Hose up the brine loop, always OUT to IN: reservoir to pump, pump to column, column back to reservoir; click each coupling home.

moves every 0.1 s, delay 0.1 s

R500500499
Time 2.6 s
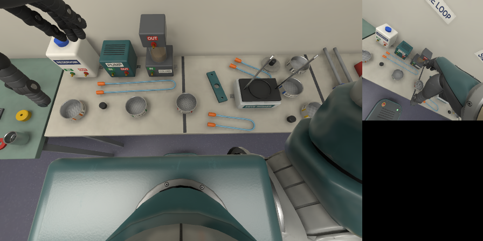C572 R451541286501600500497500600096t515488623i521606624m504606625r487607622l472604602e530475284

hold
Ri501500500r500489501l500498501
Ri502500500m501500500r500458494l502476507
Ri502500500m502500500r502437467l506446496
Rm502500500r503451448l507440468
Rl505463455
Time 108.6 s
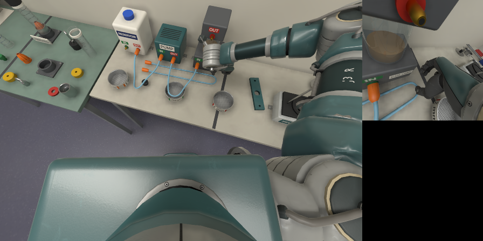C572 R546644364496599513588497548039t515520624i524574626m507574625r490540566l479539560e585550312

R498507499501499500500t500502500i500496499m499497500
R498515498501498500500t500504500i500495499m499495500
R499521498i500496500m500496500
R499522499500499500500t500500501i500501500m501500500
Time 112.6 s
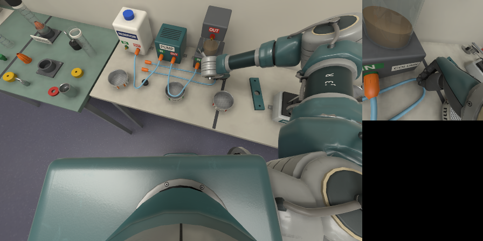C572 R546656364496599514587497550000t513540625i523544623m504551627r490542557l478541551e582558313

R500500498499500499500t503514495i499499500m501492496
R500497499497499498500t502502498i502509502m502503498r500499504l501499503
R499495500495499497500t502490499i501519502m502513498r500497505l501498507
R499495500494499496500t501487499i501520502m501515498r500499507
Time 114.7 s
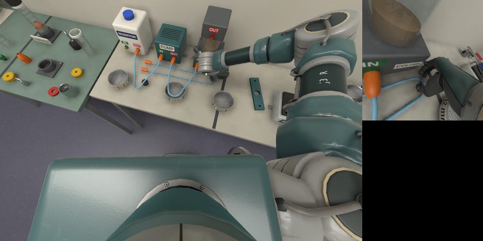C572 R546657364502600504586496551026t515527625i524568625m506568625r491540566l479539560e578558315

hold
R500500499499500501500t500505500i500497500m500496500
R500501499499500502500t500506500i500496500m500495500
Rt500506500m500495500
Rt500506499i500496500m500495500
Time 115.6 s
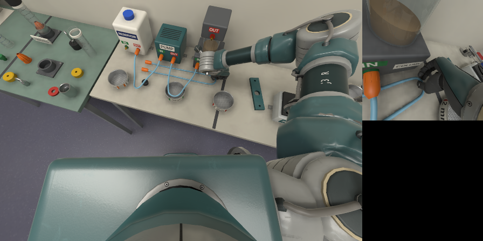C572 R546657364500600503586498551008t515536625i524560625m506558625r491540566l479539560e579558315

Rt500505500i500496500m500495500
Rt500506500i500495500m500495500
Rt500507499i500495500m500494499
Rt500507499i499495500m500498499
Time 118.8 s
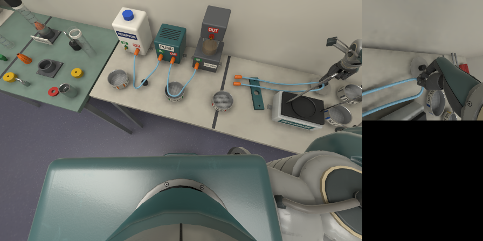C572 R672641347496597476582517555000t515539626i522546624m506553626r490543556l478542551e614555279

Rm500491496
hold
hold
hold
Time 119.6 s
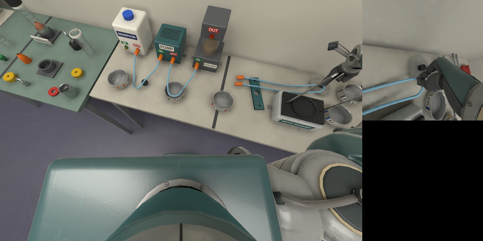C572 R674642346497597477581516557000t515539626i522546624m507552627r490543556l478542551e615556278

hold
hold
hold
R498501499t501515495i500502500m498494496r500500501l500500501
R498503498t500503498i502512503m499504498r500499502
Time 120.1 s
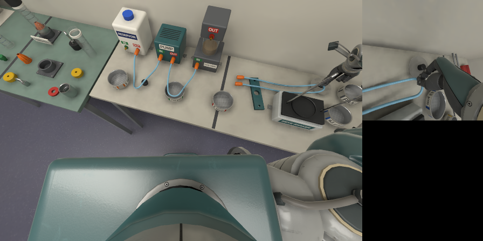C572 R674642346497597477581516557000t515539626i523546624m507553627r490543556l478542551e615556277

R498502498t500489499i503520502m499515499r500499505l501499504
R498500498t500483499i502523501m500517499r500498505l501498505
Ri500519499r500499504
R497496498i499509499
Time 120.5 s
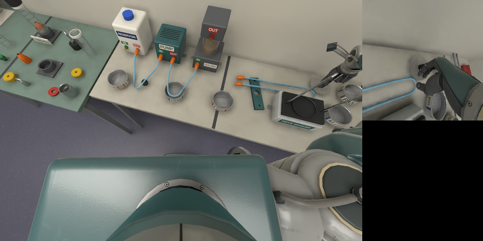C572 R674643346497597477581516557025t515527625i525566626m506568625r490541561l479540556e615557278

R495486499r500500502l500500502
R490476501500499501500r500500502
R476473506499495502500r500500502l500500502
R461476511498492503500r500500502
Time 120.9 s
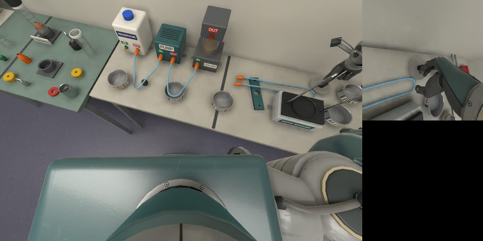C572 R671637347496597476580517558034t515522624i524572626m506571625r490541564l478540558e616554275

R448481516498490503500
R442485518498488503500r500499501l500499501
R439489517499486502500r500499501
R438493515501486502500
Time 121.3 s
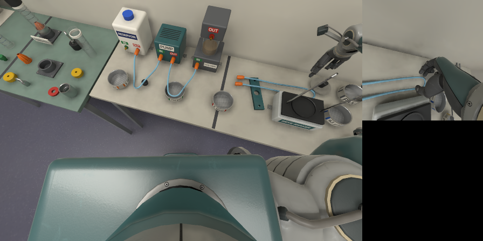C572 R649629354497596473568522570034t515522624i524572626m506571625r490541565l478539559e618549272

R437497513503485501500l501500500
R437501512505484500500
R438507510508483501500
R438512509510483503500
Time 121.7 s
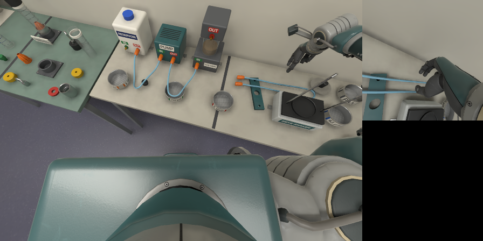C572 R622629360502598478550518585034t515522624i524572626m506571625r490540566l479539560e619548271

R440516507511482505500e499500504
R442520505512482507500e498501506
R448521503512484508500
R456521502510486508500
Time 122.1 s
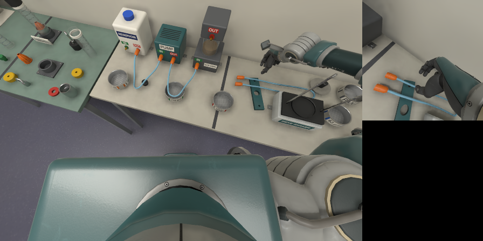C572 R597637363498600495525505597034t515522624i524572626m506571625r490540566l479539560e618549272

R467516501508488507500
R477512500506492506500
R488506499503496503500
hold
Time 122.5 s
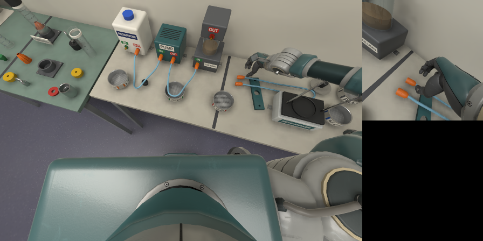C572 R584644364488599504510497599034t515522624i524572626m506571625r490540566l479539560e618553273

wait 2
R499499499
R499500499
R498507500500501500500
R498515500500501499500
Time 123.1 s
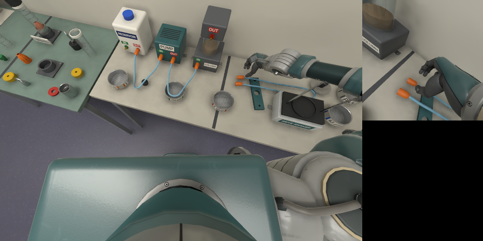C572 R583644365488599504510497599034t515522624i524572626m506571625r490540566l479539560e617553274

R498521500500501498500
R498522500
R498519499500501499500
R499514499
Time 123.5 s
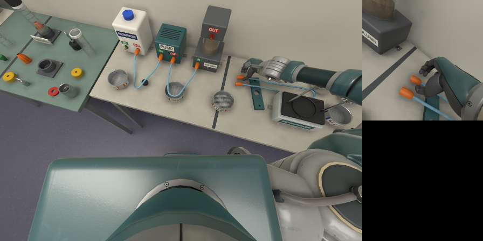C572 R583653365490599504511497599034t515522624i524572626m506571625r490540566l479539560e616557277

R500507499
hold
R498499499
hold
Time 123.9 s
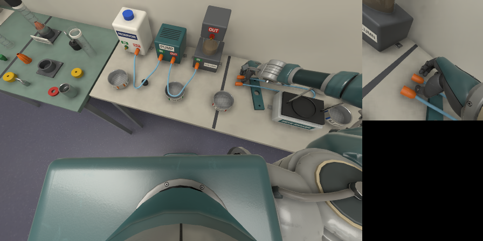C572 R583656365491599504511497599034t515522624i524572626m506571625r490540566l479539560e615560278

Rt500503500i500497500m500498500
Rt500505500i500495500m500495500
R498500498500499500500t500505500i500495500
Rt500505500i500494500m500495500
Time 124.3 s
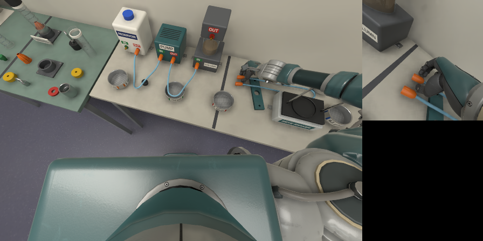C572 R583656365491599504511497599028t515525624i524568626m506568625r490540566l479539560e615560278

R499500498t500504500i500494500m500495500
R499499498t500504500i500494500m500495500
R499499498t499504500i500494500m500495500
R499499498t500499500i500499500m500495500
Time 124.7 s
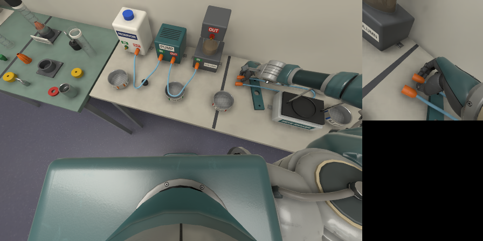C572 R583656364490599504510497599018t515529625i524562626m506563625r490540566l479539560e615560278

Rm500495500
Rm500495500
Rt500511497i499493498m500498498r500500499l500500499
Rt501519495i499490497m500496497r500500497l500500497
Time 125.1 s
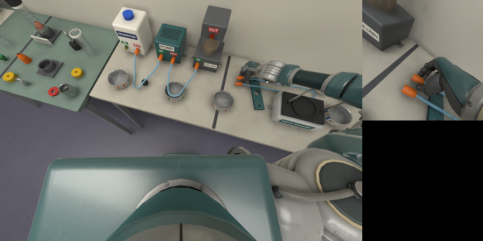C572 R583656364490599504510497599017t515528625i524561626m506557626r490540566l479539559e615560278

hold
Rt502518495i498491497m499494497r500500497l501500497
Ri498490497m499493497r500500497
Rr500500497l501501498
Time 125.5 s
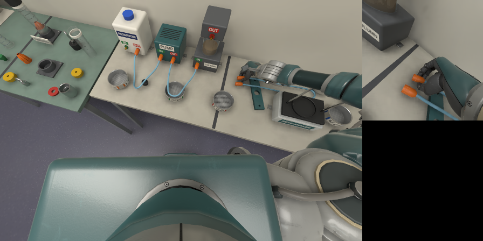C572 R583656364490599504510497599013t514531624i524560626m506559625r490540562l479539556e615560278

Rr500500497l500500498
R500500499t503518494i497489496r500500497l500500498
R500500500t503519494m500492496l500500498
Rr500501498l500501498
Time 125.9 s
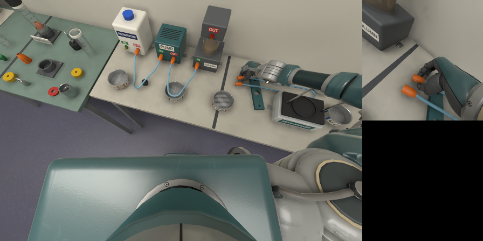C572 R583656364490599504510497599013t514531624i524560626m506559625r490540559l479540553e615560278

Ri498488496
Rt504520493l500501499
Rr499501499l500501499
R499494499
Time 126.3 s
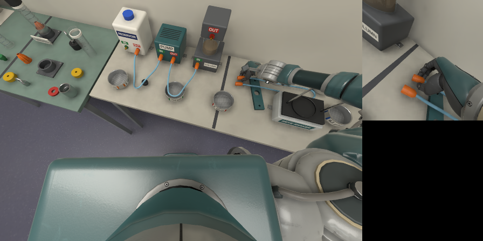C572 R583656364490599504510497599013t514531624i524560626m507559625r491541557l479541552e615560278

R499485499r499501499
R496473499499501500500
R490463498498504500500
R476460497494508502500r500502499e500484503
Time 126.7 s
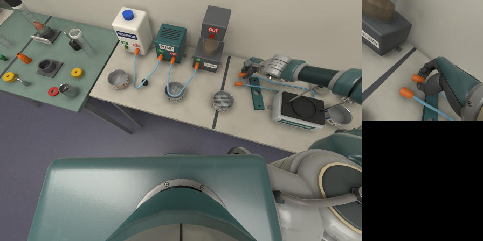C572 R582648364490599503512498599013t515531624i524560626m507559625r490542556l478541551e616557276

R460465496489513503500e493484517
R448472496486518504500t504523492i497486495m499490496
R443476495485521504500
R445477494486523503500
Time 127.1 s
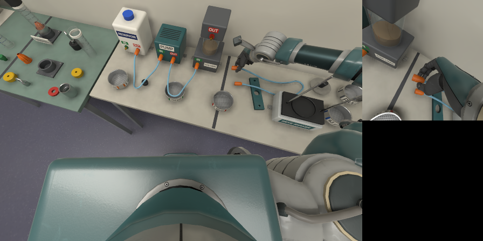C572 R565634363485598490533514593013t514531624i524560626m507558625r490543556l478541551e613551282

R449476494487525501500
R455476494488526499500
R460476494489526496500
R465477494489526495500e462486535
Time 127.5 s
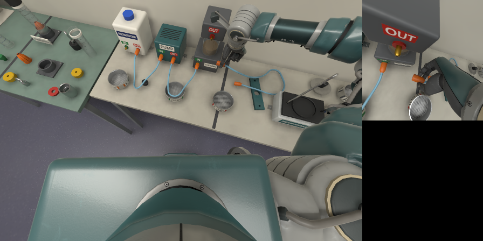C572 R546625360479596480560528575013t514531624i524560626m506558625r490543556l478541551e602548298

R469478495489526495500
R472478496489526495500
R474478495490527495500
R477480495494527495500
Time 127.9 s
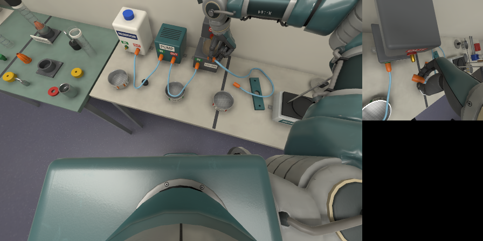C572 R532614357477594473588532536013t514531624i524560626m506558625r490543556l478541551e587542310

R481481496500528495500
R487483497507527494500e484486507
R492486498513524491500e485479505
R496490499516522488500e483476504
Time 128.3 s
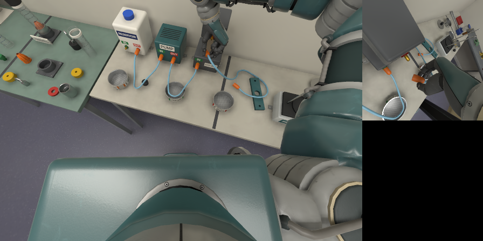C572 R525607356477596487597523498013t514531624i524560626m506558625r490543556l478541551e578538315

R499493500517521486500e479478505
R500495502517518485500e478485506
R501496505515516485500e476491507
R502499507511512488500e476491506
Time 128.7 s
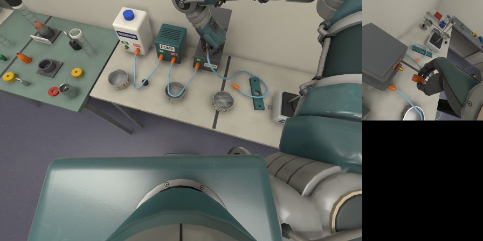C572 R526604359498599516596506474013t514531624i524560626m506558625r490543556l478541551e569529317

R503502511506508493500e481494504
R502502510503504497500
hold
R500500500
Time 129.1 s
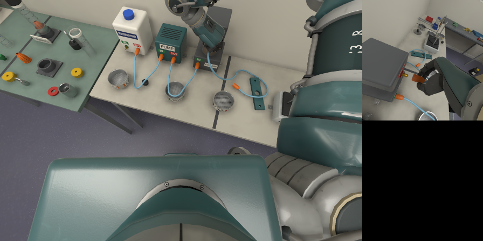C572 R528604363509597524593500464013t514531624i524560626m506558625r490543556l478541551e562526319

Rt505523492
hold
hold
R499500502501499499500
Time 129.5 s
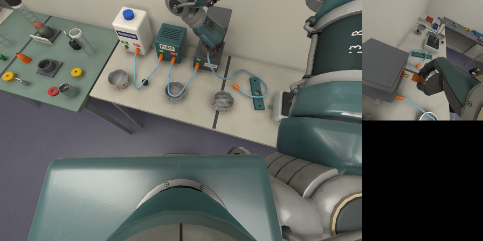C572 R528605363509597524593500464013t515531624i524560626m506558625r490543556l478541551e561526319

R499501505501498499500
R499501506
R500500505
R501499505
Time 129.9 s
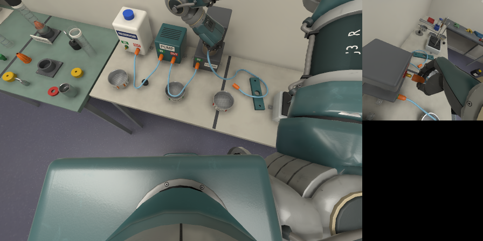C572 R528605366509596525594500466013t515531624i524560626m506558625r490543556l478541551e561527319

R501499505
R501499505
R500500504
R500499503
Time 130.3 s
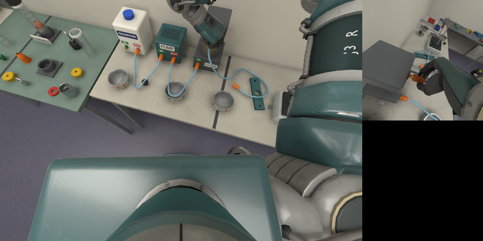C572 R529605368509596525594500466013t514531624i524560626m506558625r490543556l478541551e560527320

R500499502
hold
hold
R499499502t508536483i496478490m499484491r500499501l500500501
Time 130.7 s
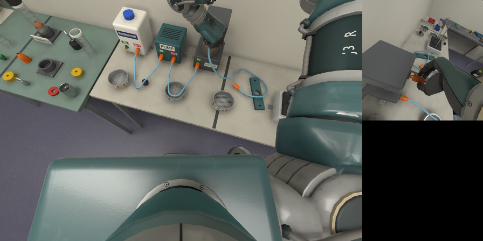C572 R529605369509596525594500466013t514531624i524560626m506558625r490543556l478541551e560528320

R499499504t511551466i494469483m498475484
R498499504t512554463i493468482m498474483
R498499505
R498499506t512552463i493467481m498473482r500501499l500500499
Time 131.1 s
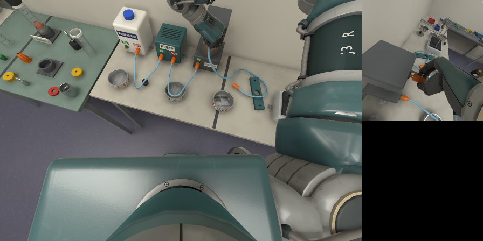C572 R529605370509596525594500466011t514533624i524559626m506558625r490542557l478541552e559528321

R499499507
R498498508
R498499510
R498499513t510552463i494468483
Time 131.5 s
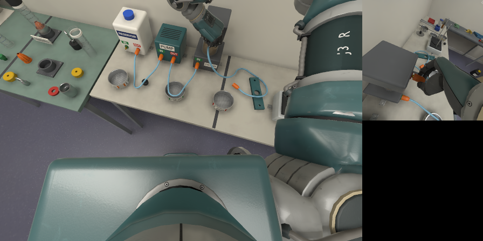C572 R529605371510597524594499466011t514533624i524560626m506558625r490543556l478541551e558529322

R498499516
R498499518
R497500516
hold
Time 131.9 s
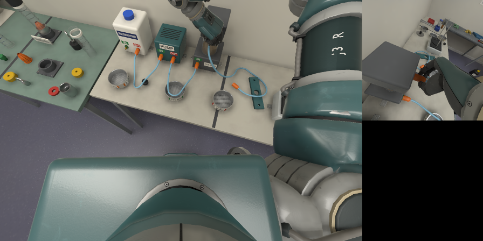C572 R528605374510597523594499465011t512536623i524561626m505561625r490543556l478541551e556530323

hold
R498499508
R498499501
R498499495
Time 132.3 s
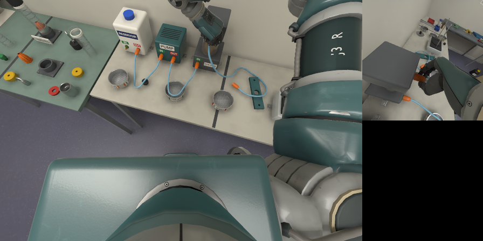C572 R529605374510597524594499465010t512536622i524562626m505561625r490543556l478541551e556530323

R498499491
R497499491
hold
hold
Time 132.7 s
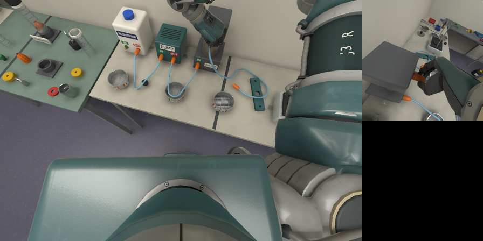C572 R529605370510596526594500466010t515535623i525562626m506560625r490543556l478541551e559528319

R498499496t506542475i494474488m499478488
R499499497t501516494i498491497m500492496
R499499497t500499500i500501500m501501500
Rt500499500i499501500m501502500
